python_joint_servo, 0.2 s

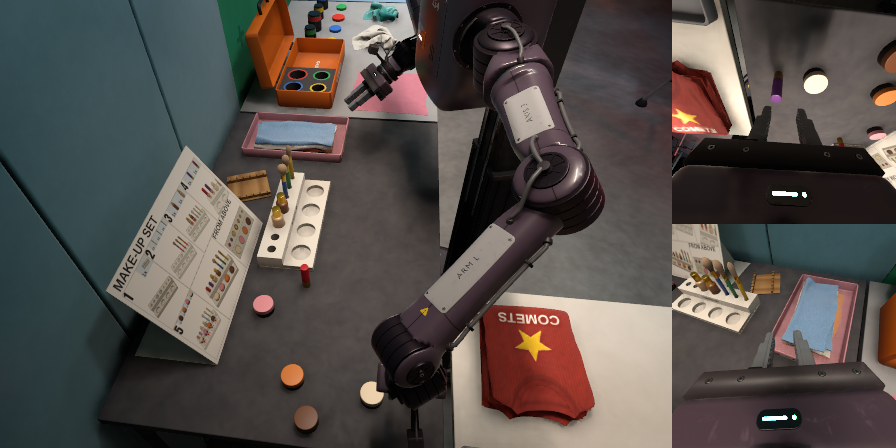R joints 28 85 -131 136 71 -13 -140, 258 -267 170, 81 14 -57, 17 -99 -1, 26. L joints 79 85 -115 66 -70 32 -35, 288 572 124, -10 -37 -92, 97 -26 0, 36. Torso joints 833. Base. Camera 442 918 963, -7 -67 -74, -99 14 -3
right.servo_j([0.490, 1.491, -2.282, 2.372, 1.239, -0.229, -2.448])
right.gripper.move(0.026)
left.servo_j([1.387, 1.488, -2.007, 1.152, -1.214, 0.558, -0.615])
left.gripper.move(0.036)
torso.move(0.833)
base.move(0.000, 0.000, 0.000)

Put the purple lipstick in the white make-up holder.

right.servo_j([0.490, 1.491, -2.281, 2.372, 1.238, -0.229, -2.446])
left.servo_j([1.338, 1.465, -2.027, 1.090, -1.168, 0.601, -0.642])
